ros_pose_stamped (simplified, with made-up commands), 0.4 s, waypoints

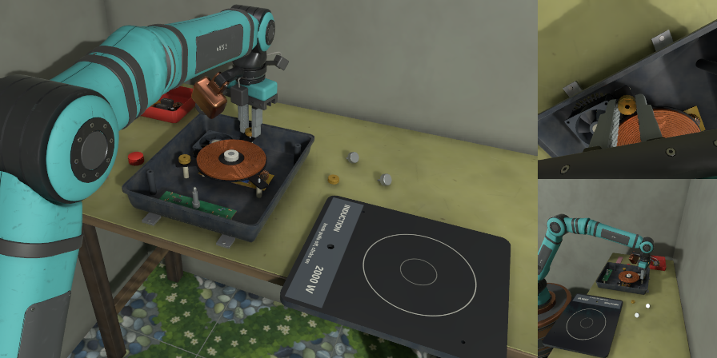R 836 346 59, 0 0 -100, 14 -99 0, 22. Base. Camera 175 -365 639, 57 56 -59, 71 -70 1
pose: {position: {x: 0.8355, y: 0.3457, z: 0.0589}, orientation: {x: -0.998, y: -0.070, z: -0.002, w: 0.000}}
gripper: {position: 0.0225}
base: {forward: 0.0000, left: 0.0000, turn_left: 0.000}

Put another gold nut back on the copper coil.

pose: {position: {x: 0.8358, y: 0.3448, z: 0.0564}, orientation: {x: -0.998, y: -0.070, z: -0.002, w: -0.001}}
gripper: {position: 0.0000}
